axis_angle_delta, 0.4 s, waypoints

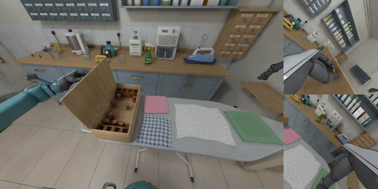R 425 -408 1207, 0 0 -100, 100 0 0, 96, tips 15 -12 123, 21 106 124, 4 106 125. L 509 304 1146, -2 -100 10, -100 2 0, 8, tips 16 -34 124, 22 -57 125, 4 -56 125. Base. Head 6 43. Camera 141 8 1397, 73 7 -68, 10 -99 0

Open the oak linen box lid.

right position: 0.0 0.0 0.0
left position: 0.0 0.9 -0.2; rotation: -0.93 -0.05 -0.37 1.3; gripper: 0.0; thumb: 0.0 -3.4 -1.7; index: -0.2 2.3 -1.1; middle: 0.1 1.0 -0.6
